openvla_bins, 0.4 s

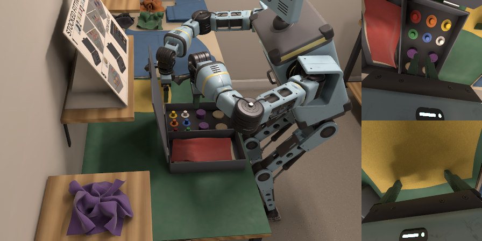R -76 -137 1804, -4 74 67, -10 -67 74, 110. L 63 -71 1549, -4 74 67, -10 -67 73, 18. Base. Camera 1126, 3 -74 -67

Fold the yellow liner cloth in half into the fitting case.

146 127 130 128 128 128 255 128 128 128 128 128 128 41 128 128 128
